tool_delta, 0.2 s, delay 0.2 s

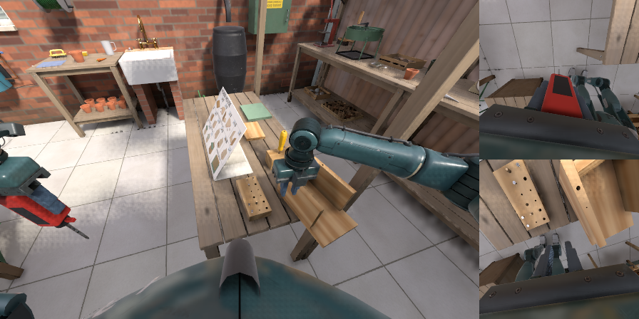R 150 438 313, 1 100 -2, 99 -1 14, 24. L -397 313 184, 1 100 0, 100 -1 1, 42. Base. Head 0 44. Camera 633, 0 70 72, 100 0 0

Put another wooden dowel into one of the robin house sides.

R500501500500500500500 L500501499500500500490 B508544564
